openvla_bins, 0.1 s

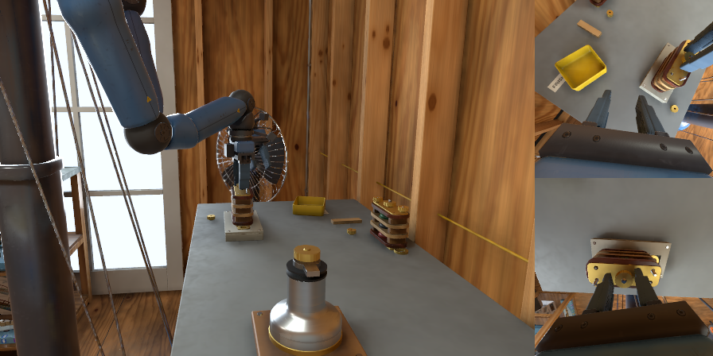R -73 15 1117, -1 98 20, 36 19 -92, 38. L -23 -43 1288, 30 90 -32, -85 10 -52, 45. Base. Camera 1227, 0 -98 -20

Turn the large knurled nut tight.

128 128 128 128 107 124 65 128 128 128 128 128 128 121 128 128 128
